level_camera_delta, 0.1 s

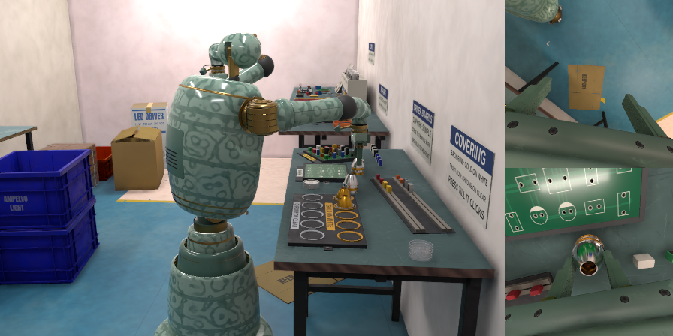R 425 511 1968, 1 100 -1, 4 1 100, 43. L -164 292 2350, 0 100 0, -46 0 89, 110. Base. Camera 564, 0 26 97, 100 2 0

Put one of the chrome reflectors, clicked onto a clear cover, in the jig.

R500496500500500500495 L500500500 B500500500
